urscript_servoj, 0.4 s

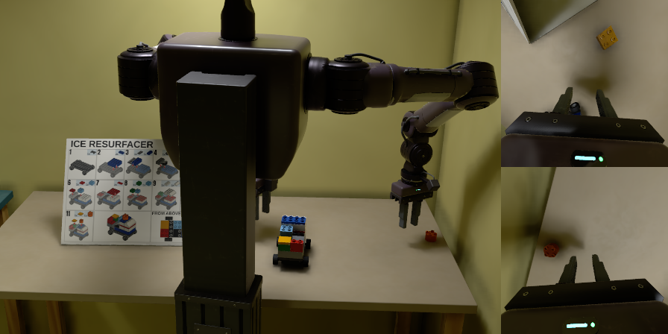R joints 87 65 -121 92 -56 -2 77, 429 -394 69, -1 1 -100, -63 77 1, 29. L joints 89 10 -122 99 -58 -6 67, 380 15 78, 0 0 -100, 94 -35 0, 45. Torso joints 813. Base. Camera -1221 -322 852, 91 21 -36, 22 -97 0
servoj([1.5123, 1.1384, -2.1097, 1.6072, -0.9821, -0.0397, 1.3451]) # right
rq_move(187) # right
servoj([1.5455, 0.1730, -2.1320, 1.7203, -1.0089, -0.1086, 1.1651]) # left
rq_move(151) # left
set_torso([0.813])
set_base([0.000, 0.000, 0.0000])

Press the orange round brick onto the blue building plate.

servoj([1.4562, 1.0485, -2.0988, 1.2761, -0.9487, 0.1125, 1.3681]) # right
servoj([1.5484, 0.1759, -2.1306, 1.7265, -1.0102, -0.1091, 1.1674]) # left
set_torso([0.811])
set_base([0.000, 0.000, 0.0003])
